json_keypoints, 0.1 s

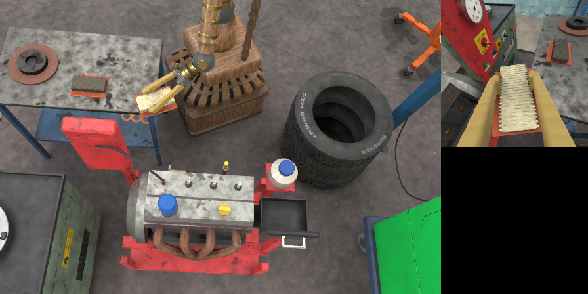R 539 386 162, 77 -6 -64, -5 -100 3, 72. Camera 698 1239 1678, -22 -32 -92, -91 40 8
{"arm": {"points": [447.3, 393.0, 238.2, 541.6, 432.2, 160.1, 537.0, 339.9, 163.0]}}

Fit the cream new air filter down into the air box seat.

{"arm": {"points": [424.6, 429.0, 256.8, 504.6, 482.0, 174.9, 519.6, 405.3, 177.2]}}
